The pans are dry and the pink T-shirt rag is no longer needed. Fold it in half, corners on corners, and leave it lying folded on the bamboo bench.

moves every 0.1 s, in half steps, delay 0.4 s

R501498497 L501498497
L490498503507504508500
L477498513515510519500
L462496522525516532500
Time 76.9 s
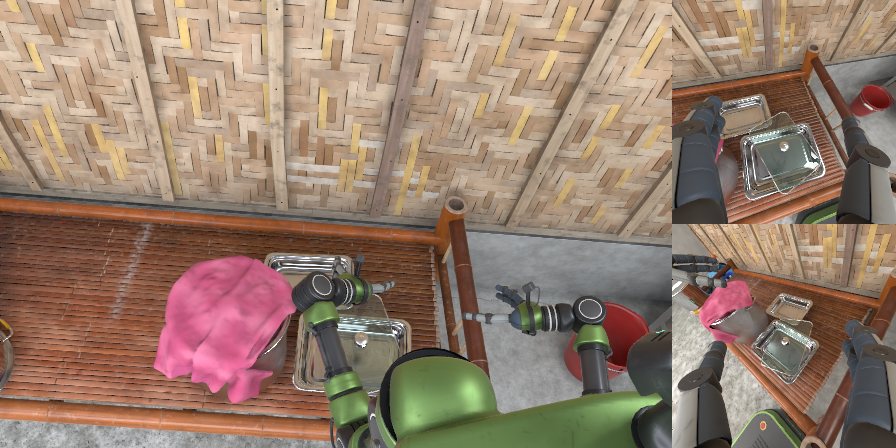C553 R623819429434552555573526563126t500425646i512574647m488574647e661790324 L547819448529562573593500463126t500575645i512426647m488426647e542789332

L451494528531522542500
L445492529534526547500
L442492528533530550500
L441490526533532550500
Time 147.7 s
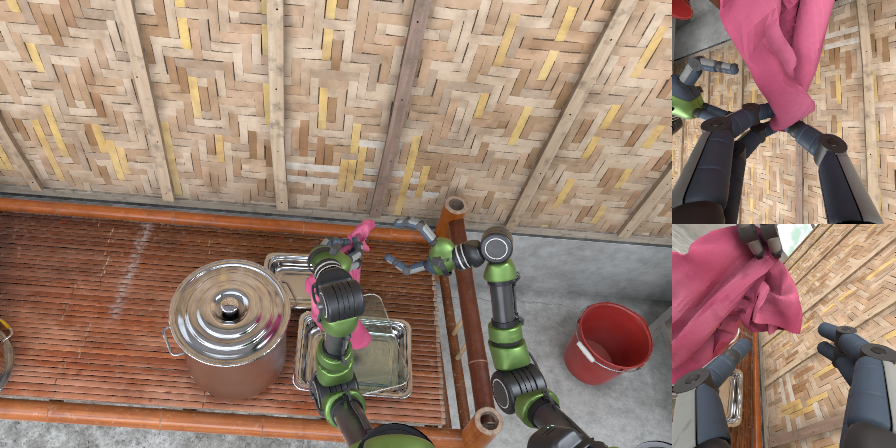C553 R560789455408505538518419555074t500454645i512545647m488545647e635825380 L533778442538550578413492548000t500500645i512486644m488490648e530836377

R464492518
R475490517
R485490511
hold
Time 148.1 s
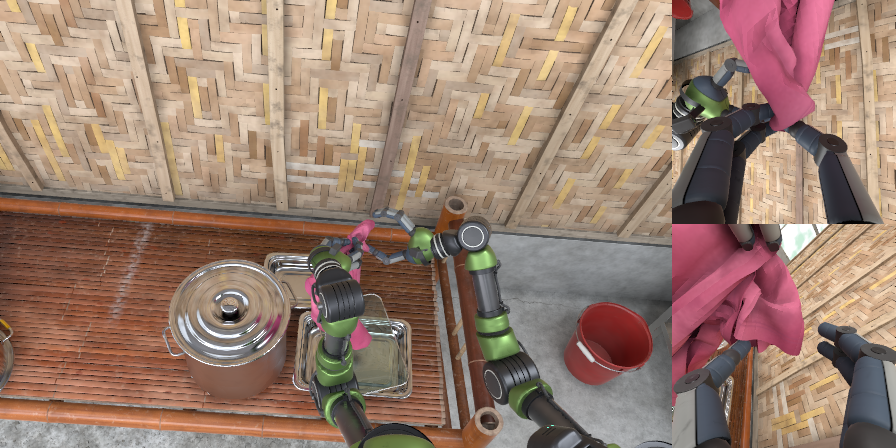C553 R549789461407505537517417553074t500454645i512545647m488545647e629818382 L533778442538550578413492548000t500500645i512486644m488490649e530836377

R499496498
hold
hold
hold
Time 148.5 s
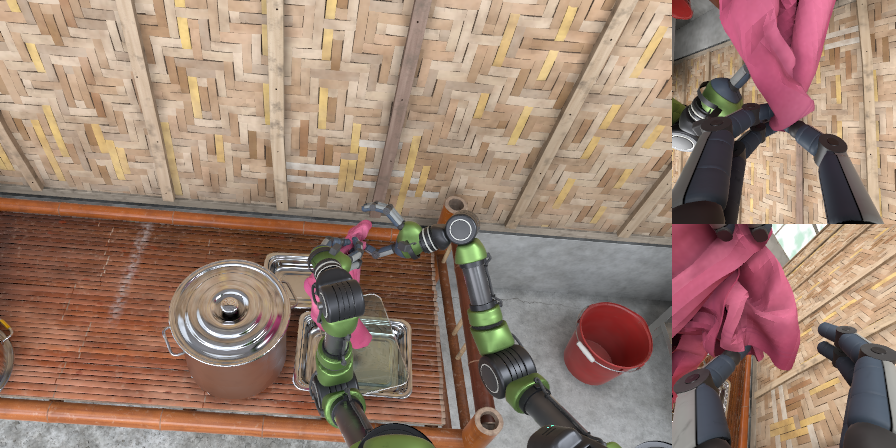C553 R544788464407505537517417553074t500454645i512545647m488545647e627815383 L533778442538550578413492548000t500500645i512486644m488490648e531836377

hold
hold
hold
hold
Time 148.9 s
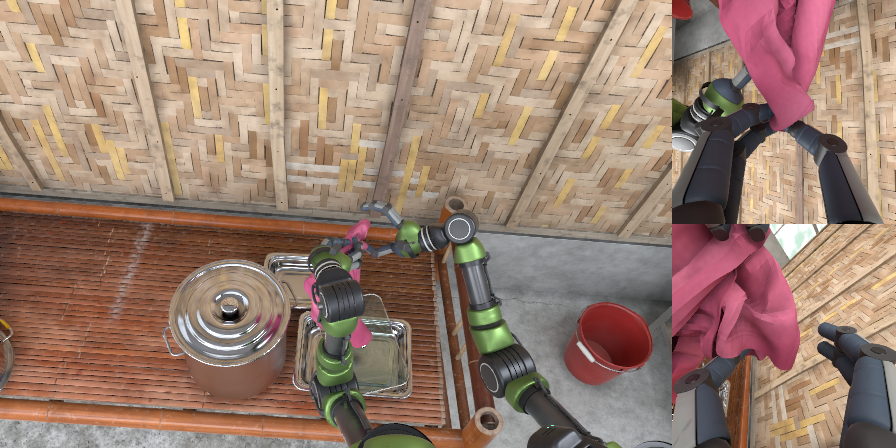C553 R544788464407505537517417553074t500454645i512545647m488545647e627815383 L533778442538550578413492548000t500500645i512486644m488490648e530836377

R503498498t500504500i500497500m500497500
Rt500505500i500495500m500495500
Rt500505500
Rt500505500i500495500m500495500
Rt500505500i500495500m500495500
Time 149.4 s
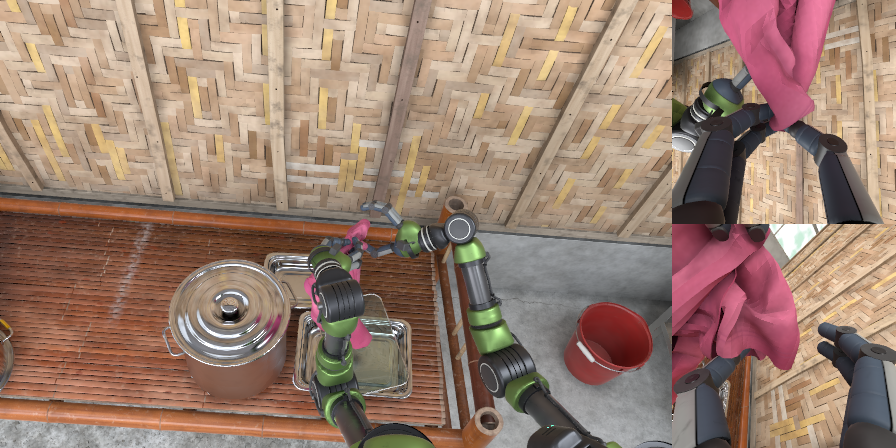C553 R544788464407505537517417553073t500454645i512545647m488545647e627815383 L533778442538550578413492548000t500500645i512486644m488490649e530836377

Rt500505500i500495500m500495500
Rt500505500i500495500m500495500
Rt500505500i500495500m500495500
Rt500505500i500495500m500495500
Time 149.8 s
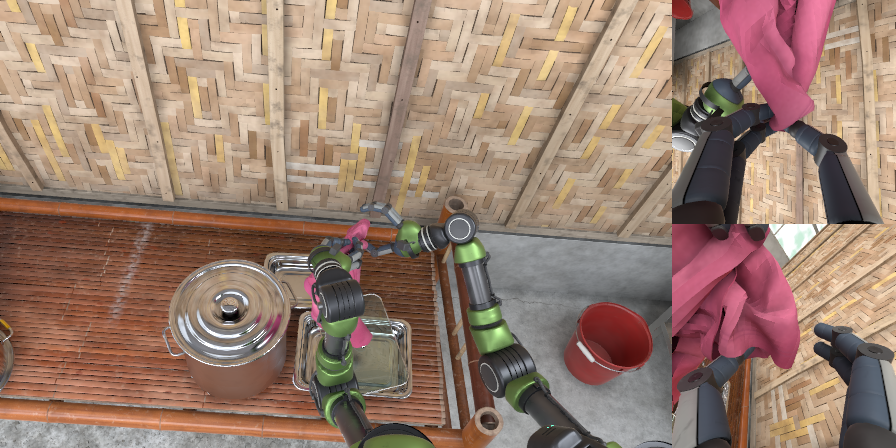C553 R544788464407505537517417553062t500460645i512539647m488540647e627815383 L533778442539550578413492548000t500500645i512486644m488490649e530836377

Rt500505500i500494500m500495500
Rt500505500i500494500m500495500
Rt500505500i500494500m500495500
Rt500505500i500494500m500494500
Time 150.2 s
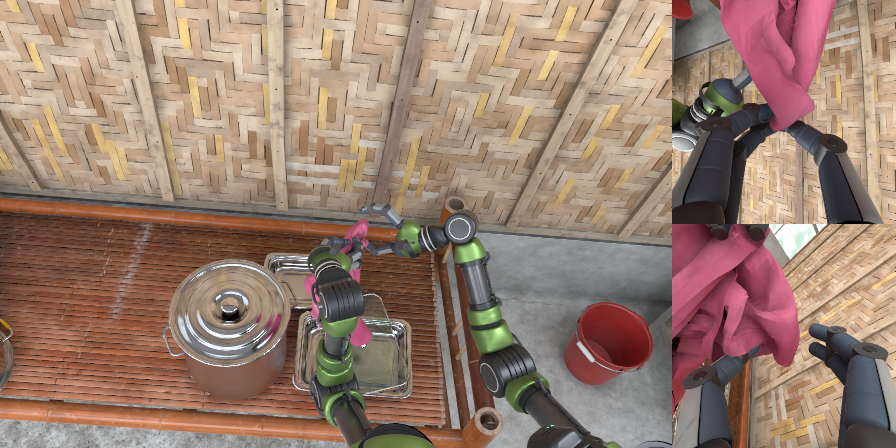C553 R544788464407505537517417553051t500466645i512534647m488534647e627815383 L533778442539550578413492548000t500500645i512486644m488490649e530836377

Rt500505500i500494500m500495500
Rt500505500i500494500m500495500
Rt500505500i500494500m500494500
Rt500505500i500494500m500494500
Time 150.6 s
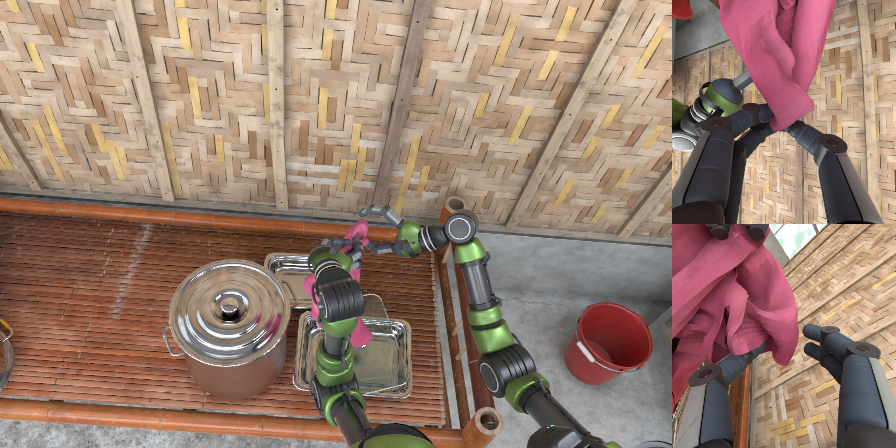C553 R544788464407505537517417553037t500473645i512526647m488527647e627815383 L533778442539550578413492548000t500500645i512486644m488490649e530836377

Rt500505500i500494500m500494500
Rt500505500i500494500m500494500
Rt500505500i500494500m500494500
Rt500505500i500494500m500494500
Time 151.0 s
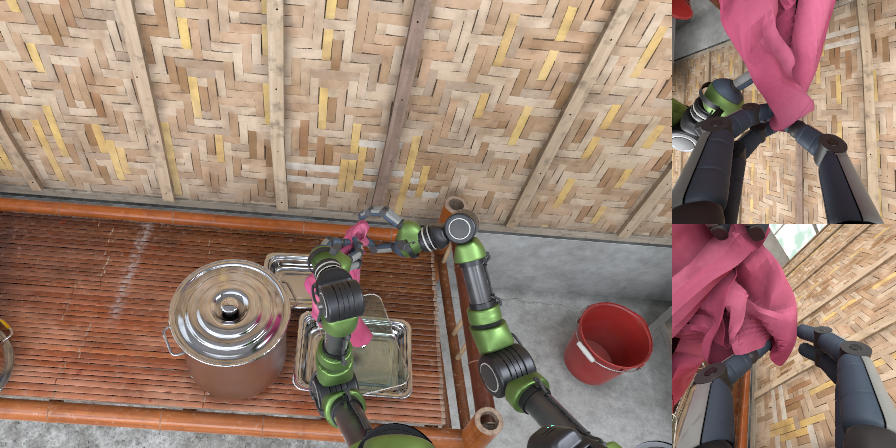C553 R544788464407505537517417553024t500479645i512519647m488520647e627815383 L533778442539550578413492548000t500500645i512486644m488490649e530836377

Rt500505500i500494500m500494500
Rt500505500i500494500m500494500
Rt500505500i500494499m500494499
Rt500505500i500493499m500494499
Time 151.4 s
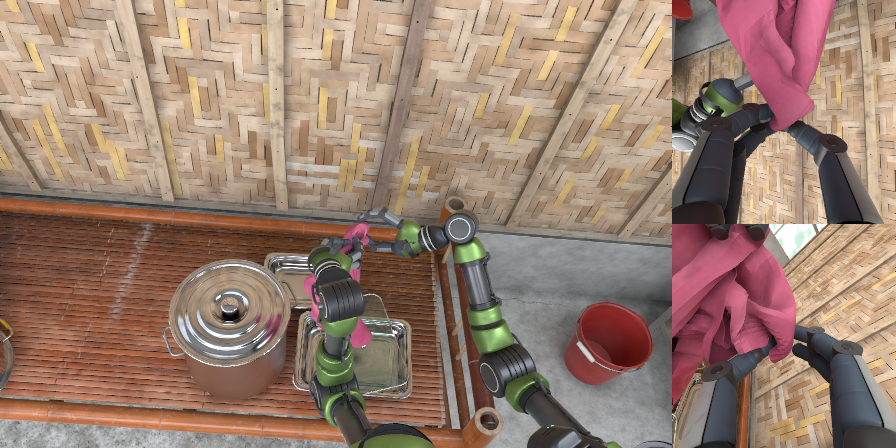C553 R544788464407505537517417553013t500484645i512513647m488514647e627815383 L533778442539550578413492548000t500500645i512486644m488490649e530836377

Rt500505500i500494500m500495500
Rt500505500i500495500m500495500
Rt500506500m500495500
Rt500507499
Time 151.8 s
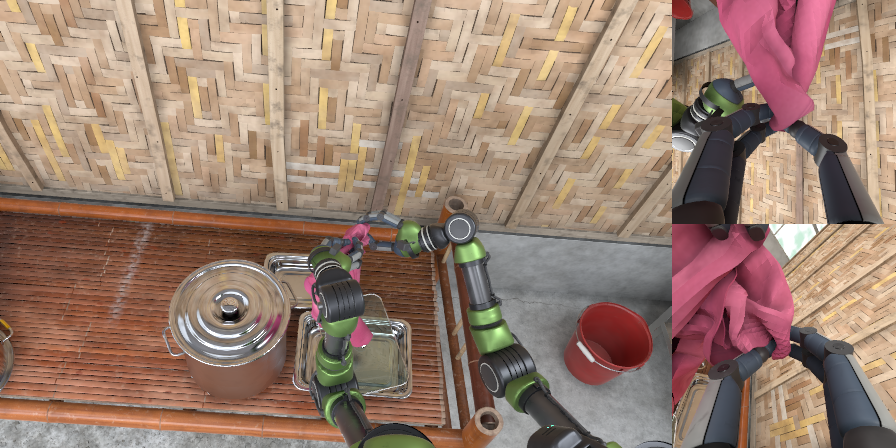C553 R544788464407505537517417553000t500491646i512505647m488507646e627815383 L533778442539550578413492548000t500500645i512486644m488490649e530836377

Rt500512494i500489495m500491496
Rt500522487i500481490m500482491
Rt500531479i500474484m500474485
hold
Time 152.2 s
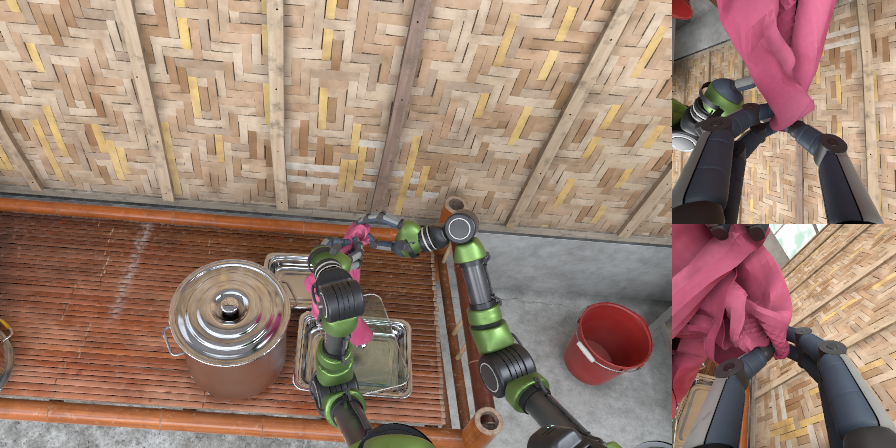C553 R544788464407505537517417553000t500493647i512504648m488505648e627815383 L533778442539550578413492548000t500500645i512486644m488490649e530836377

R502498496t500528482
Ri500476486m500476486
hold
hold
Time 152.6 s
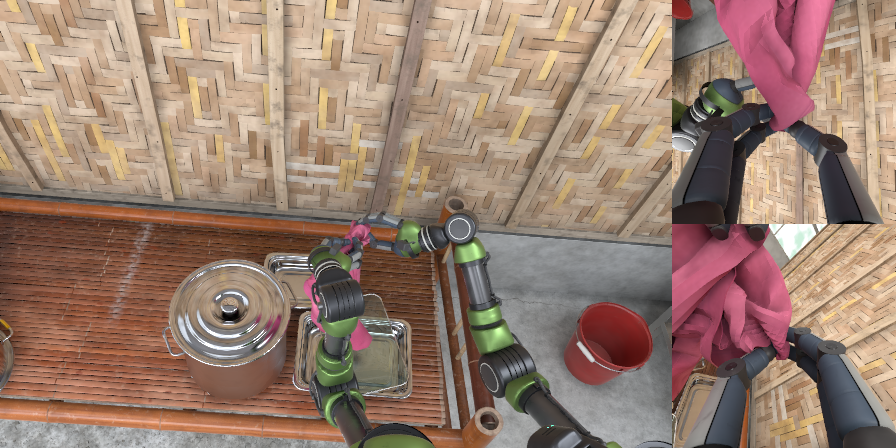C553 R544788464407505537517417553000t500496645i512502647m488503647e627814383 L533778442539550578413492548000t500500645i512486644m488490649e530836377

hold
hold
hold
hold
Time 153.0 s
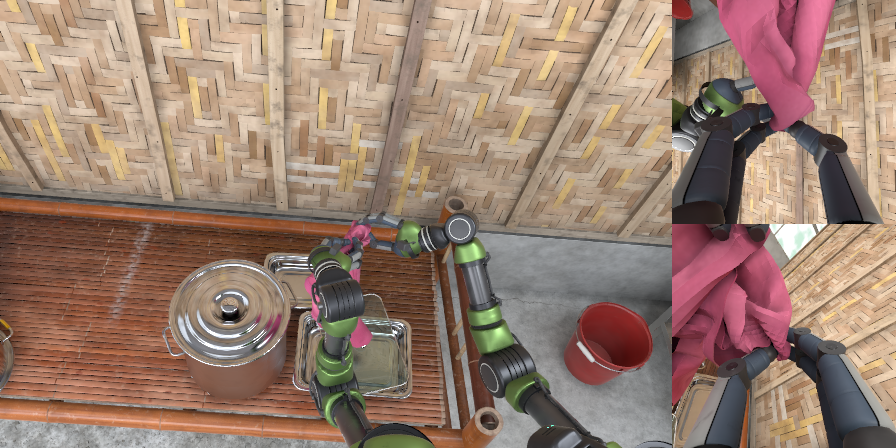C553 R544788464407505537517417553000t500497644i512502647m488502647e627815383 L533778442539550578413492548000t500500645i512486644m488490649e530836377

hold
hold
hold
hold
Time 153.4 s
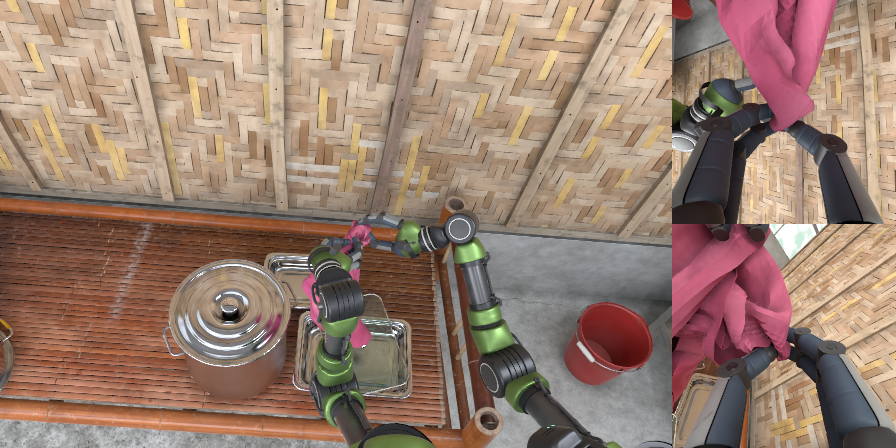C553 R544788464407505537517417553000t500497644i512502647m488502647e627815383 L533778442538550578413492548000t500500645i512486644m488490649e530836377

Rt500526483
hold
hold
hold
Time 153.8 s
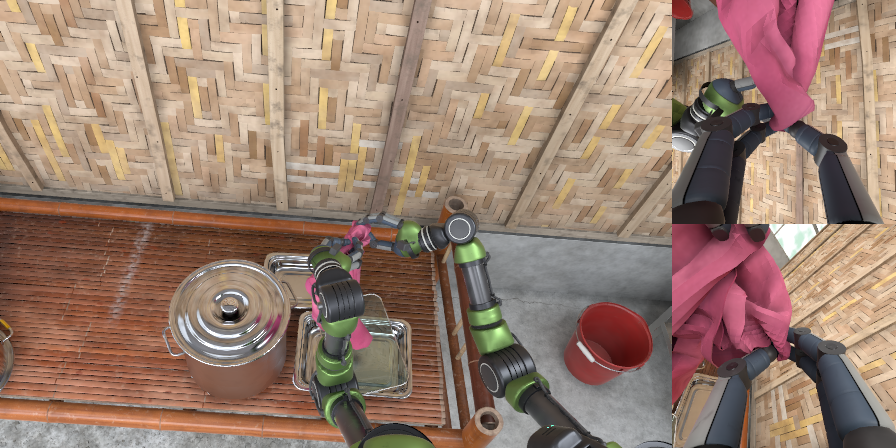C553 R544788464407505537517417553000t500497644i512502647m488502647e627815383 L533778442538550578413492548000t500500645i512486644m488490649e530836377

hold
hold
hold
hold
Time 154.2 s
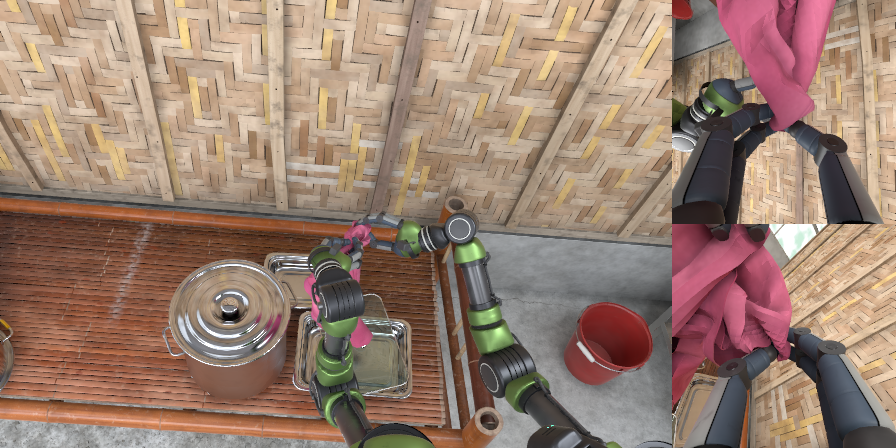C553 R544788464407505537517417553000t500497644i512502647m488502647e627815383 L533778442539550578413492548000t500500645i512486644m488490649e530836377

hold
hold
hold
hold
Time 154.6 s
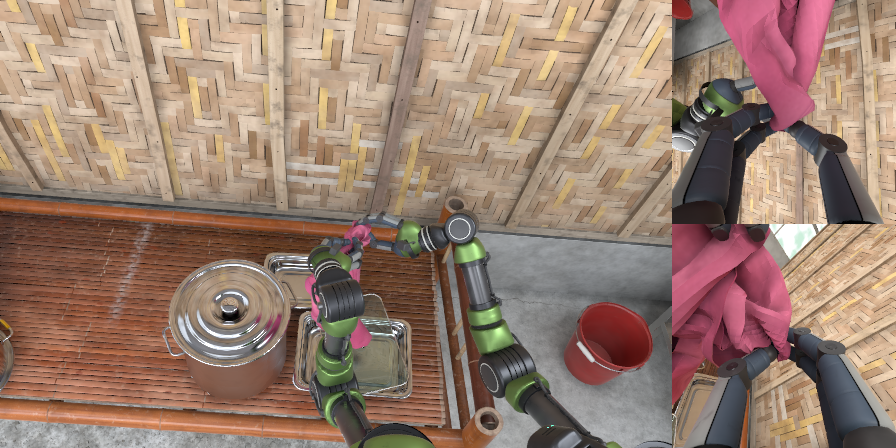C553 R544788464407505537517417553000t500497644i512502647m488502647e627815383 L533778442539550578413492548000t500500645i512486644m488490649e530836377

hold
hold
hold
hold
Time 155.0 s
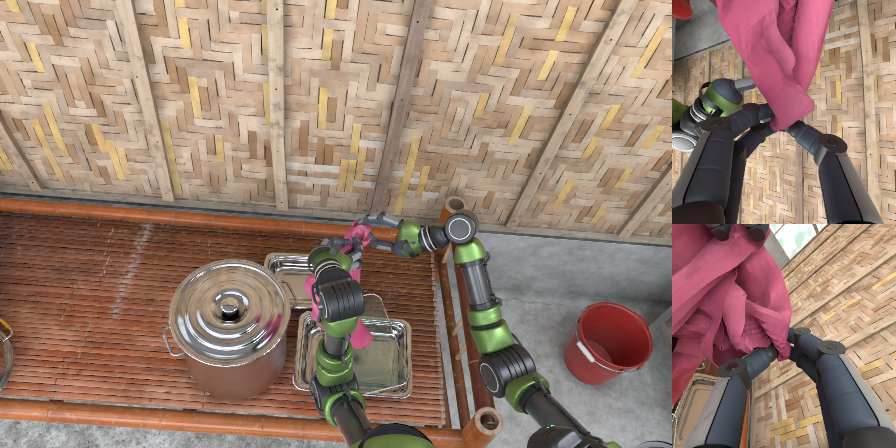C553 R544788464407505537517417553000t500498644i512502647m488502647e627815383 L533778442538550578413492548000t500500645i512486644m488490649e530836377

hold
hold
hold
hold
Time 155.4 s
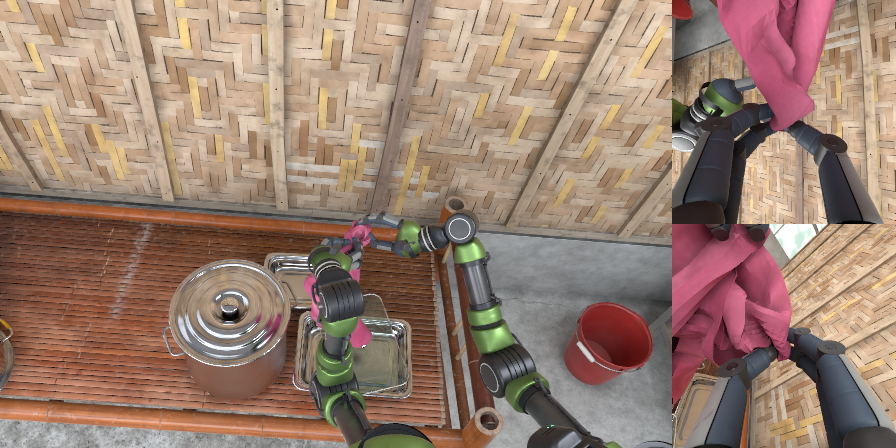C553 R544788464407505537517417553000t500498644i512502647m488502647e627815383 L533778442538550578413492548000t500500645i512486644m488490649e530836377

hold
hold
hold
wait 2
R504488502492506502500 L498500501498498501500
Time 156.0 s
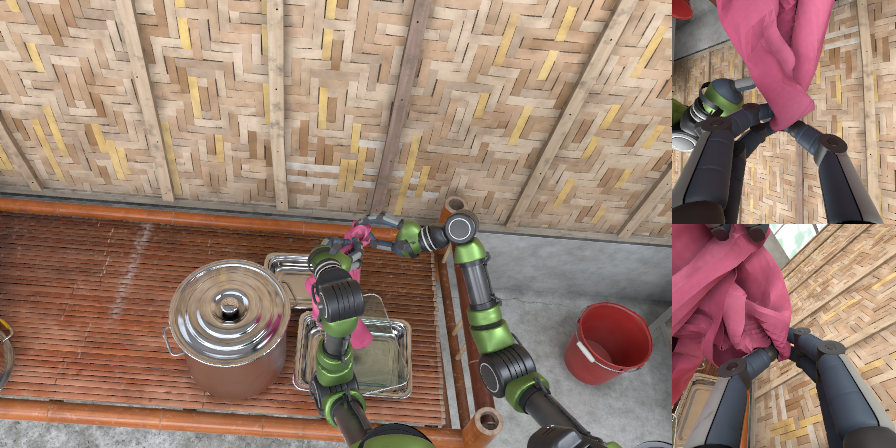C553 R544788464407505537517417553000t500498644i512502647m488502647e627815383 L533778442539550578413492548000t500500645i512486644m488490649e530836377

R505476509483514503500 L493504504497498499500
R505464513474520503500 L492506509496498500500
R506460515470524503500 L489508513495496499500
R507458517468526504500 L490508515493496499500
R508458518466528505500 L491508517493496499500
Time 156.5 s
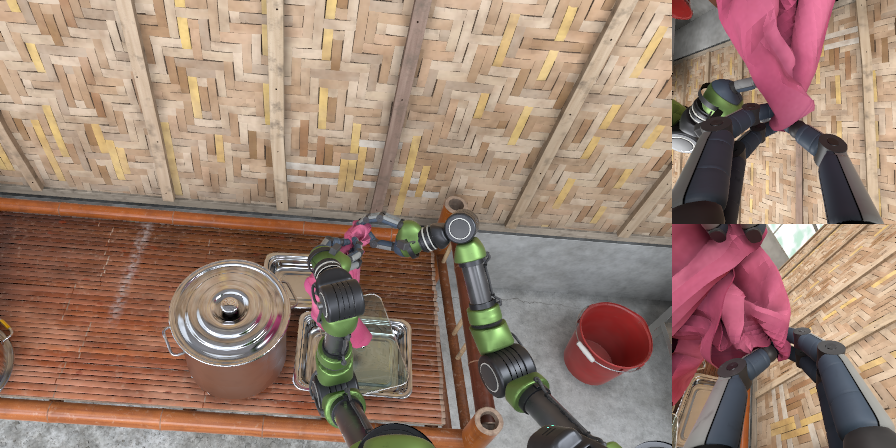C553 R544787465409506540519419556000t500498644i512502647m488502647e627814384 L532778442538550578412492548000t500500645i512486644m488490649e530836377

R510458517466528505500 L494508517493496499500
R510460517466528505500 L497508518493496499500
R509462516467528507500 L501506518494494501500
R508466514467528512500 L503504517494494501500
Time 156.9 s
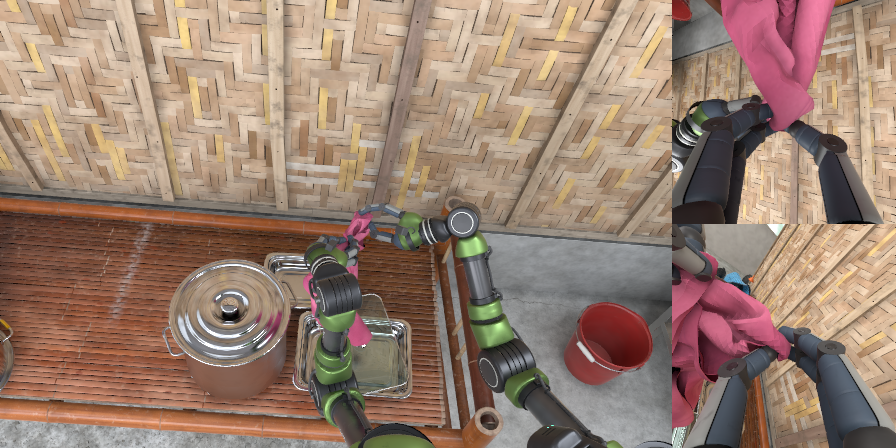C553 R545780468415513552530431566000t500498644i512502647m488503647e625810385 L530780445537553576411495546000t500500645i512486644m488490649e530835378

R509468511468528513500 L503504517496494500500
R510470510470528517500 L503504517495496499500
R509470508472528516500 L503504517495496499500
R509472508472528516500 L504502519495496499500
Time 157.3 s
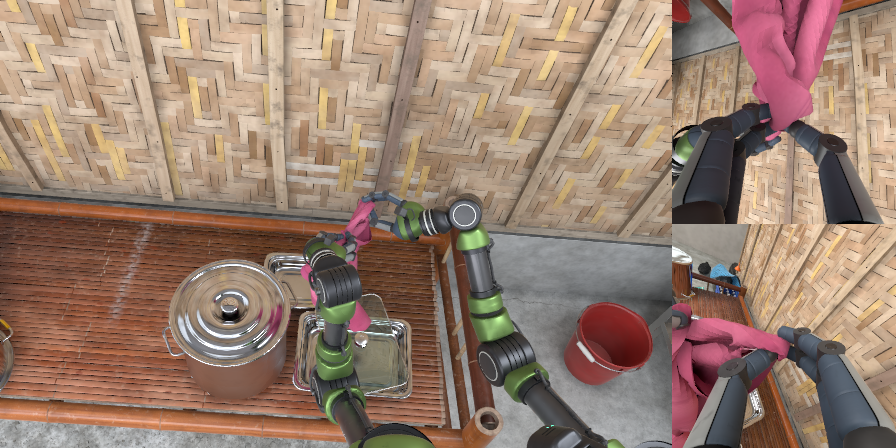C553 R547774472425522563546449573000t500498644i512502647m488503647e624805387 L530782449534556575410497543000t500500645i512486644m488490649e531834379

R509470508470528517500 L504502519
R509472508470528517500 L504502519499496498500
R509472508472526516500 L504504519
R511474507474526515500 L504502519502496499500
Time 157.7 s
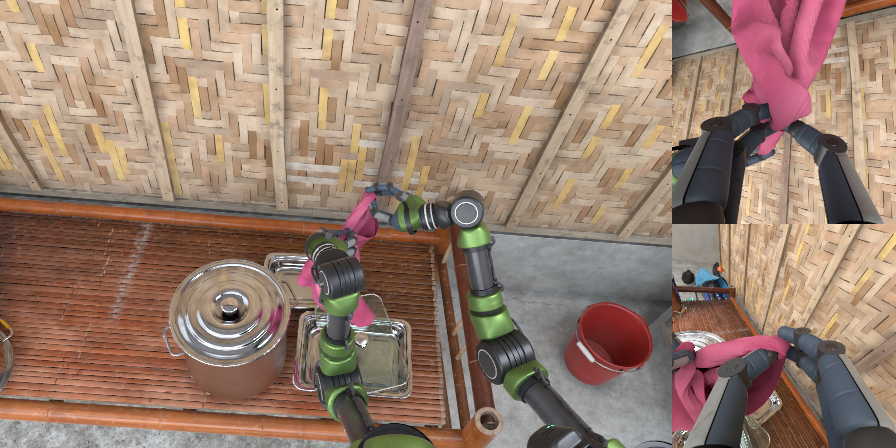C553 R548770474433527569560465572000t500498644i512502647m488503647e623803387 L530782452533558574409499541000t500500645i512486644m488490649e533833381

R510476506477522513500 L503502517
R509480504481518511500 L502502512
L501500506502498499500
hold
